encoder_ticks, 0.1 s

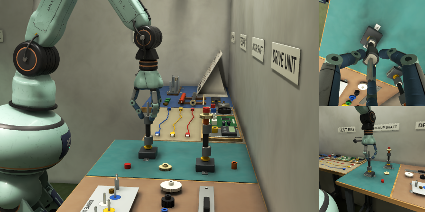R joints 22 15 122 5 36 -14, 355 -149 943, 0 0 -100, 98 -19 0, 30, tips 0 -22 146, 20 12 146, -21 12 146. Torso joints 275. Base. Camera 292 -1378 1230, 8 98 -20, 100 -8 0
2298,2215,3437,2100,2458,1884,30,0,-22,146,20,12,146,-21,12,146,275,0,0,2048

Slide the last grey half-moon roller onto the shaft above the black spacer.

2298,2215,3437,2100,2457,1884,40,0,-27,147,24,14,146,-24,14,146,275,0,0,2048
